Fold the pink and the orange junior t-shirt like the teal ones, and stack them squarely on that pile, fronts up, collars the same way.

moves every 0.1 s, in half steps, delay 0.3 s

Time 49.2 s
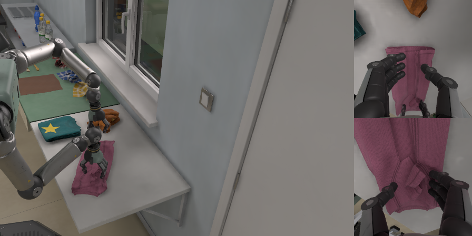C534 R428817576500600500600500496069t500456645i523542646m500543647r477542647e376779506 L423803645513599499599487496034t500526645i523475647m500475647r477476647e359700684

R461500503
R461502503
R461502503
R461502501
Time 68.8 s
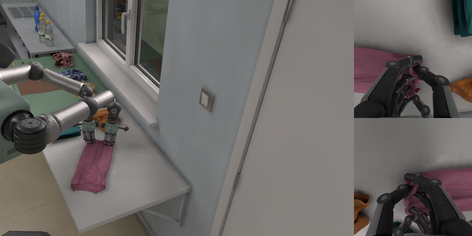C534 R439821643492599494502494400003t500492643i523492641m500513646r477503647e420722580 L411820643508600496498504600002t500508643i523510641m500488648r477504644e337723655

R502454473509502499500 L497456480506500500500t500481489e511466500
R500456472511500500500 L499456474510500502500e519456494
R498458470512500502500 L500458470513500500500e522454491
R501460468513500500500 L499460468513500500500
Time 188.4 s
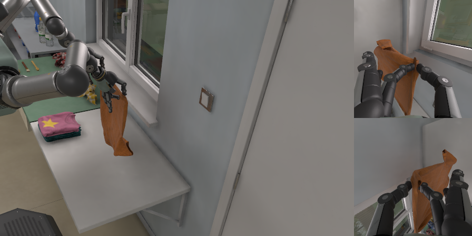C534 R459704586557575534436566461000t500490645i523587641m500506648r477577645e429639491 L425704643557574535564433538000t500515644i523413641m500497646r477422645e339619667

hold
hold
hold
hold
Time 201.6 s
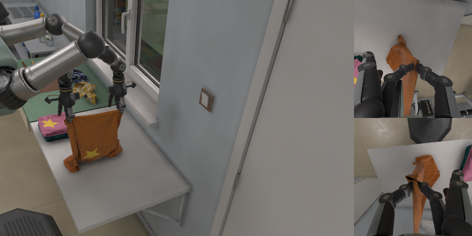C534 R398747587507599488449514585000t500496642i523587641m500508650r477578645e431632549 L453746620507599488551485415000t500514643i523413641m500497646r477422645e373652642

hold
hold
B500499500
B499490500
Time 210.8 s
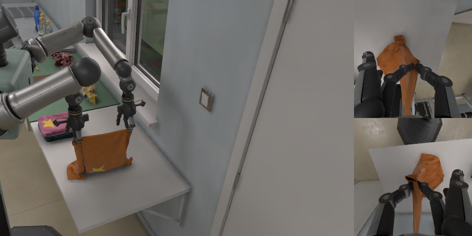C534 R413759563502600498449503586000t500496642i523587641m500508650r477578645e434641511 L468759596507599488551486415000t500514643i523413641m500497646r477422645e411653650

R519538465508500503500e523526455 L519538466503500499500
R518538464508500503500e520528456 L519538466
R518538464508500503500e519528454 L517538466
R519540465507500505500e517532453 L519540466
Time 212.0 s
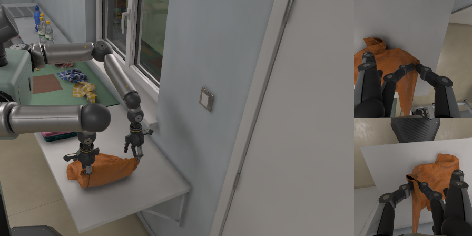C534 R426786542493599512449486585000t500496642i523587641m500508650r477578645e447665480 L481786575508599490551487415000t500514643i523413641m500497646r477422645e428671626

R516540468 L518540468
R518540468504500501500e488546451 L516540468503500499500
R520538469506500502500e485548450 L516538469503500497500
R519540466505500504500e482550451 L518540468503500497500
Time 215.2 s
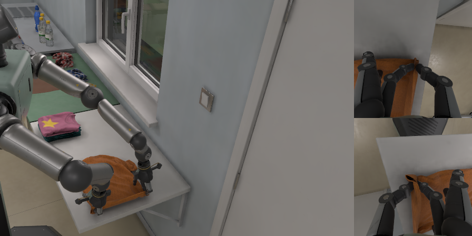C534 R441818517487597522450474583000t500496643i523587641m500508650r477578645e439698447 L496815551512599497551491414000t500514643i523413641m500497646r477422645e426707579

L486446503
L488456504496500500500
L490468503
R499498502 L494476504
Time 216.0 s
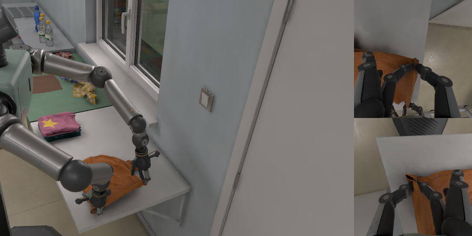C534 R441818517487597522450474583000t500496643i523587641m500508650r477578645e439698447 L492799552514599492551487415000t500514643i523413641m500497646r477422645e432692599

hold
hold
L497498501
Lt500479489i500498498m500533476r500499499
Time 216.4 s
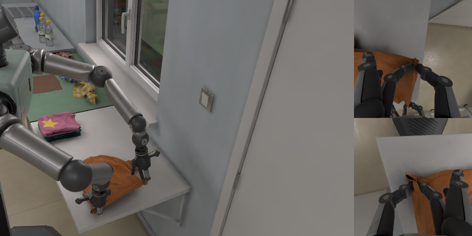C534 R441818517487597522450474583000t500496643i523587641m500508650r477578645e439698447 L492799552514599492550486415000t500514643i523413641m500497646r477422645e432691600

Lt500490495i500493495m500516488r500490495
Lt500505500i500492494m500491498r500483490
Lt500513501i500486489m500478500r500483490
Lt500515502i500487490m500476501r500487491
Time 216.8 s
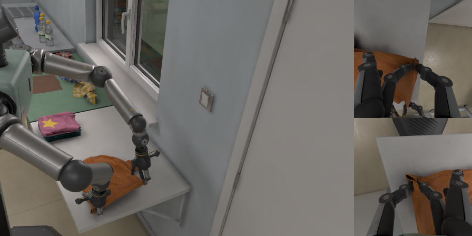C534 R441818517487597522450474583000t500496643i523587641m500508650r477578645e439698447 L492799552513599492550486415000t500514643i523413641m500497646r477422645e432691600

Li500490492r500490492
Lt500506501m500492501r500492494
Lt500502500i500496496
Li500496496m500501500
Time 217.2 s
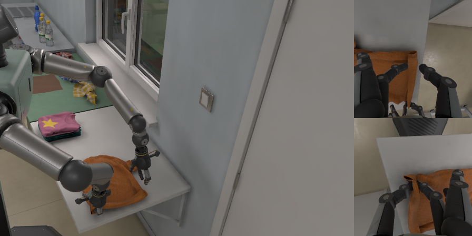C534 R441818517487597522450474583000t500496643i523587641m500508650r477578645e439698447 L492799552514599492550486415023t500522644i523405636m500482646r477405635e432691600

hold
Li500498498
hold
hold
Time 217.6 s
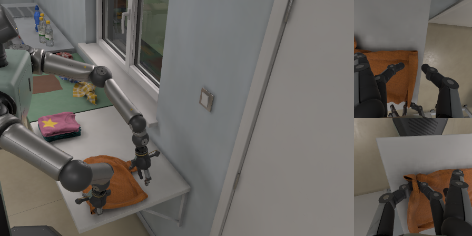C534 R441818517487597522450474583000t500496643i523587641m500508650r477578645e439698447 L492799552513599492550486415037t500528645i523401633m500474647r477397629e432691600

hold
L499496502499500502500i500495495
L502486505501500503500
L503476510
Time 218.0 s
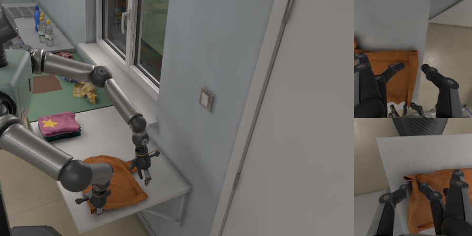C534 R441818517487597522450474583000t500496643i523587641m500508650r477578645e439698447 L492799552513599492550486415036t500528645i523403634m500474646r477397629e432691600

L502464518503498503500
L495462530505498504500
L485462546505500504500
L475468561502500505500
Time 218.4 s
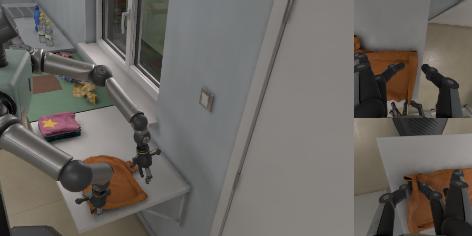C534 R441818517487597522450474583000t500496643i523587641m500508650r477578645e439698447 L493796553512599493551488415036t500528645i523402633m500474646r477397629e432690600

L475474568502500505500
L474480569502500505500
L474482569502500505500
L472488569500500504500
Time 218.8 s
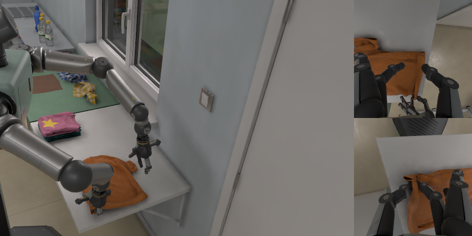C534 R441818517487597522450474583000t500496643i523587641m500508650r477578645e439698447 L490788563509600496552492415036t500528645i523402633m500474646r477397629e432684607

L471496568500500504500
L471504568502500505500
L469512565502500505500
L468518563502500505500
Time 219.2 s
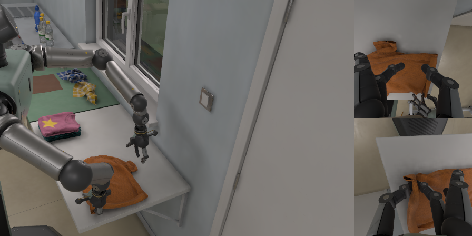C534 R441818517487597522450474583000t500496643i523587641m500508650r477578645e439698447 L486785576506600497552494415036t500528645i523402633m500474646r477397629e430679621

L469524561502500505500
L470526557
L474526548501500503500
L479522539501500503500e495504513
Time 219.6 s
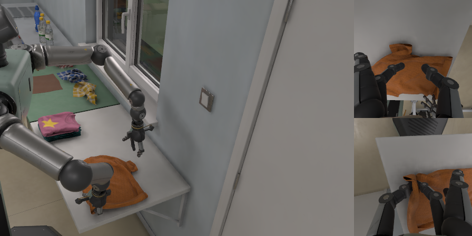C534 R441818517487597522450474583000t500496643i523587641m500508650r477578645e439698447 L479788590502600498552497415036t500528645i523402633m500474646r477397629e426679632

L484516526e497504508
L490508516502500501500
L493504506
hold
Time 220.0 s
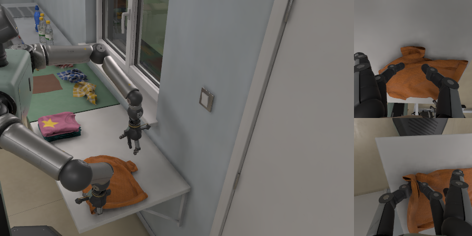C534 R441818517487597522450474583000t500496643i523587641m500508650r477578645e439698447 L474794602500600499552500414036t500528645i523402633m500474646r477397629e423681638

L497498501
hold
hold
L498498499
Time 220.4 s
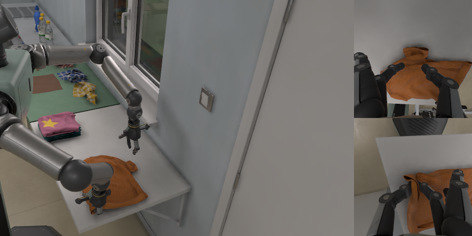C534 R441818517487597522450474583000t500496642i523587641m500508650r477578645e439698447 L473795603499600500552500414036t500528644i523402633m500474646r477397629e423681639

L499498497
L500498496
hold
hold
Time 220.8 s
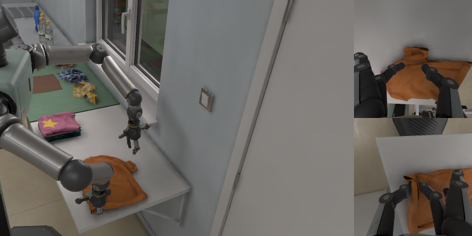C534 R441818517487597522450474583000t500496642i523587641m500508650r477578645e439698447 L473795603499600500552500414036t500528645i523402633m500474646r477397629e423681639

hold
hold
hold
hold
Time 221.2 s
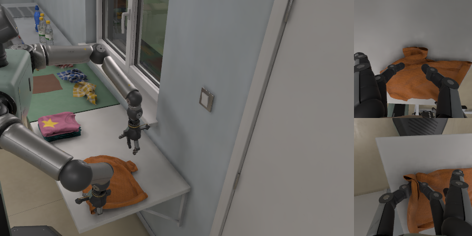C534 R441818517487597522450474583000t500496642i523587641m500508650r477578645e439698447 L473795603499600500552500414036t500528645i523402633m500474646r477397629e423681639

hold
hold
hold
hold
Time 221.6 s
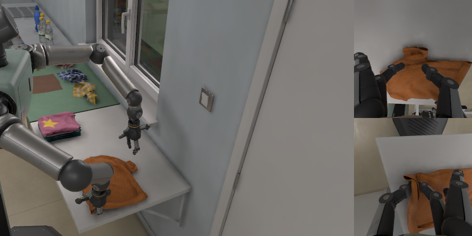C534 R441818517487597522450474583000t500496642i523587641m500508650r477578645e439698447 L473795603499600500552500414036t500528645i523402633m500474646r477397629e423681639

L497504503
L494512504t500496500m500504500
L492522505
L489530507502500501500m500504500
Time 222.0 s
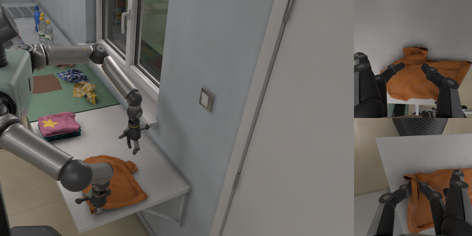C534 R441818517487597522450474583000t500496642i523587641m500508650r477578645e439698447 L473795603499600500552500414036t500528645i523402633m500474646r477397629e423681639

L489540507m500504499
L491546507502500501500t500492498i500498498m500512496r500502502
L492548504t500499500i500495496m500501500r500500499
L496548500t500496499i500496497m500506499r500501501
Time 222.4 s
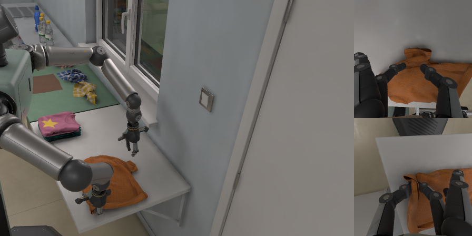C534 R441818517487597522450474583000t500496642i523587641m500508650r477578645e439698447 L472801604499600501552501414029t500524644i523402633m500478646r477397629e423684639

L498542499t500502501i500497498m500495502r500499499
L497534501i500497497r500497497
L497524501i500498498r500497498
L497516501i500497497m500497501
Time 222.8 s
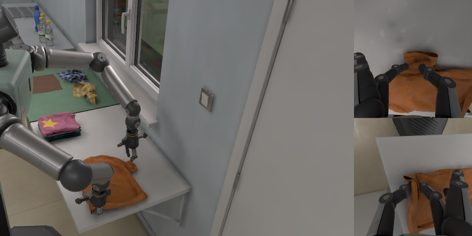C534 R441818517487597522450474583000t500496642i523587641m500508650r477578645e439698447 L471812605498600501552502414020t500521644i523400631m500483645r477400632e423691636

L498508499
hold
Li500496496
hold
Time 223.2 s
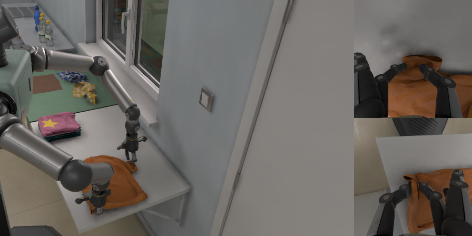C534 R441818517487597522450474583000t500496642i523587641m500508650r477578645e439698447 L471817605499600501552502414026t500522645i523400632m500479646r477398630e423695634

hold
hold
hold
hold
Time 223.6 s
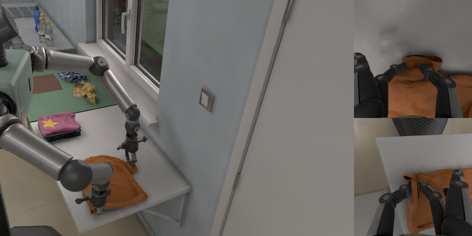C534 R441818517487597522450474583000t500496642i523587641m500508650r477578645e439698447 L471817605499600501552502414026t500523645i523400632m500479647r477397629e424696634

hold
hold
hold
hold
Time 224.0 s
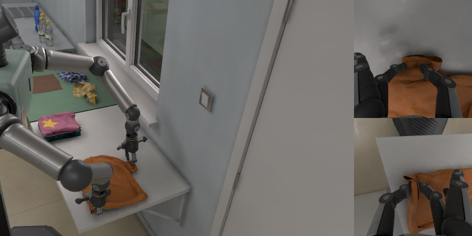C534 R441818517487597522450474583000t500496642i523587641m500508650r477578645e439698447 L471817605499600501552502414026t500523645i523400632m500479647r477397629e424695634

hold
L498506499
L496516499
L494522498
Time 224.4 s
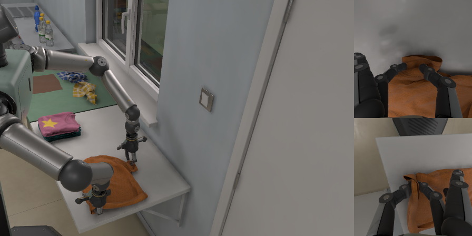C534 R441818517487597522450474583000t500496642i523587641m500508650r477578645e439698447 L471817605499600501552502414026t500523645i523400632m500479647r477397629e424695634

L497520497
L499514497
L496508499
hold
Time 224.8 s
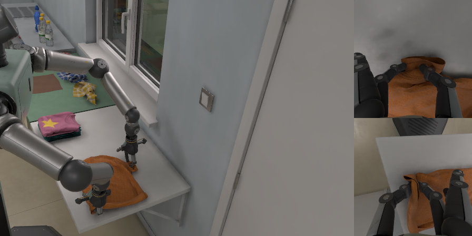C534 R441818517487597522450474583000t500496642i523587641m500508650r477578645e439698447 L471821605499600501552502415026t500523645i523400632m500479647r477397629e424698633

hold
L496504500t500502501
hold
hold
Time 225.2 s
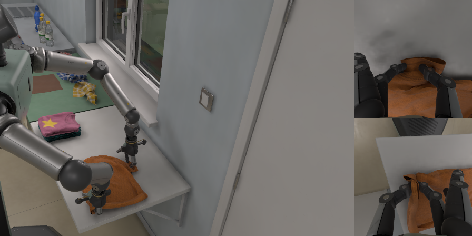C534 R441818517487597522450474583000t500496642i523587641m500508650r477578645e439698447 L471822604499600501552502415025t500522644i523400632m500479646r477397629e424699632

L496502500
Lt500503502
hold
hold
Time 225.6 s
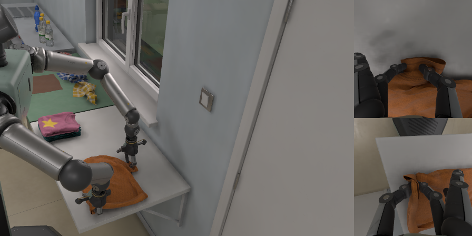C534 R441818517487597522450474583000t500496642i523587641m500508650r477578645e439698447 L471822604499600501552502415026t500522644i523400632m500479646r477397629e424699632

hold
Lt500503501
L496504500498500499500t500504501
L496504500495500496500
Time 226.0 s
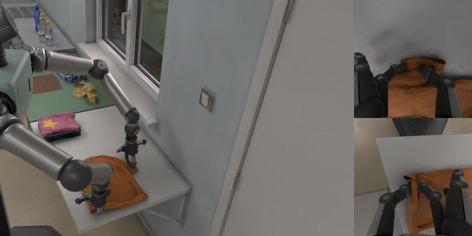C534 R441818517487597522450474583000t500496642i523587641m500508650r477578645e439698447 L471822604499600501552501415026t500522645i523400632m500479647r477397629e424699632

hold
L496502500498500499500
hold
hold
